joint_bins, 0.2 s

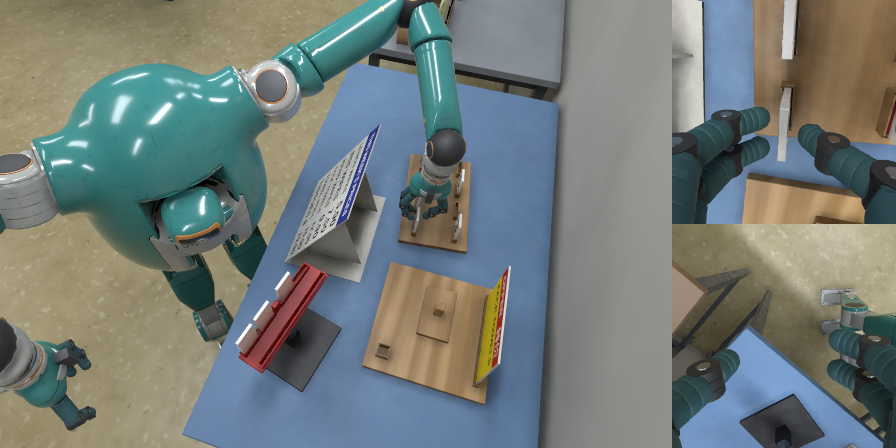R joints 113 92 -89 126 -68 86 58, 344 -278 244, -2 1 -100, -100 4 2, 60, tips 0 -39 145, 12 38 147, -12 38 147. L joints 69 113 -82 121 -80 63 69, 290 457 88, -5 -4 -100, 68 73 -6, 19, tips 0 18 145, 12 -18 146, -12 -17 146. Torso joints 477. Base. Camera 677 -16 959, -45 28 -85, 53 85 0

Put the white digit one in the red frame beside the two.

128 128 128 128 128 128 128 123 128 128 128 128 128 128 128 128 128 125 125 126 127 125 124 129 23 128 126 128 128 130 128 128 130 128 128 128 128 128
